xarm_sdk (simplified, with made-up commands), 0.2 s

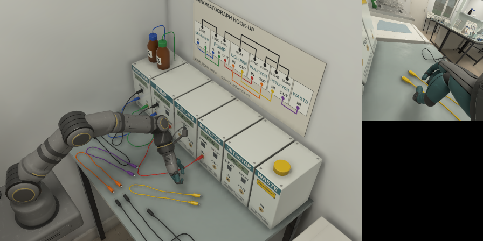R 537 -210 71, 37 -27 -89, -69 -72 -7, 10, tips 14 24 90, 15 55 91, 5 37 62. Base. Camera 21 -898 1163, 44 59 -68, 79 -61 -1
arm.set_servo_cartesian([536.6, -210.4, 71.2, -175.7, -27.3, -45.5])
arm.set_gripper_position(103)
arm.move_thumb(14.3, 23.7, 90.4)
arm.move_index(14.9, 55.4, 91.2)
arm.move_middle(5.4, 36.7, 62.3)
base.move(0.0, 0.0, 0.0)

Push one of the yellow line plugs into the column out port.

arm.set_servo_cartesian([533.8, -237.0, 31.8, -179.0, -27.8, -47.5])
arm.set_gripper_position(105)
arm.move_thumb(14.3, 23.2, 90.6)
arm.move_index(14.8, 55.6, 91.3)
arm.move_middle(5.4, 36.7, 62.4)
base.move(0.0, 0.1, 0.0)
